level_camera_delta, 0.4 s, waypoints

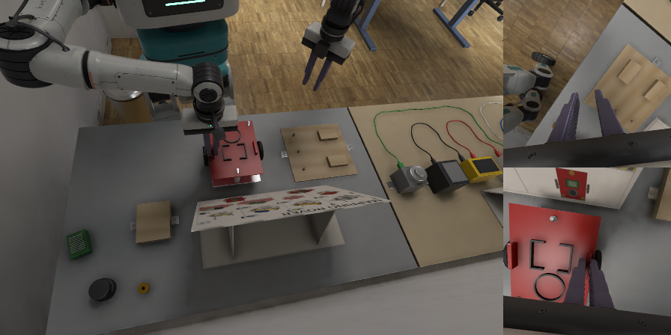R -52 626 380, 0 100 0, -98 0 -17, 8. L 247 553 606, 0 100 0, 81 0 -59, 29. Base. Camera 736, 9 88 46, 99 -10 0

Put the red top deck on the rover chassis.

R500499500500500500512 L500499500500501500500 B500500501
